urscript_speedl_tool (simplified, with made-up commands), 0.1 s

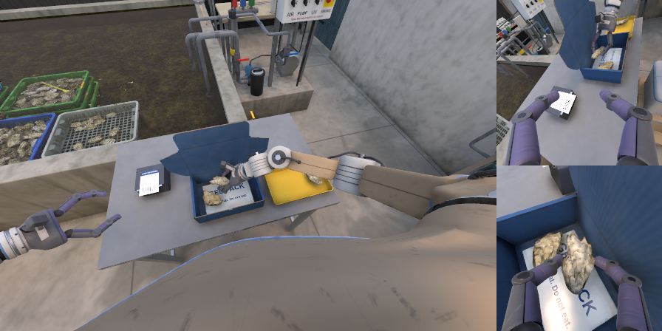R -108 640 317, -64 76 13, 21 1 98, 47, tips 0 -32 146, 0 32 147. L -401 470 152, 55 53 65, 60 29 -74, 64, tips 0 41 146, 0 -39 147. Base. Camera 721, 0 85 52, 100 0 0

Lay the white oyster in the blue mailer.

right: speedl(in_tool([-0.075, -0.002, 0.094, -0.05, -0.09, 0.02]), a=5)
right: rq_move(190)
right: set_thumb([0.000, 0.000, 0.000])
right: set_index([0.000, 0.000, 0.000])
left: speedl(in_tool([0.000, 0.000, 0.000, 0.00, 0.00, 0.00]), a=5)
left: rq_move(125)
left: set_thumb([0.000, 0.000, 0.000])
left: set_index([0.000, 0.000, 0.000])
set_base([0.000, 0.000, 0.00])
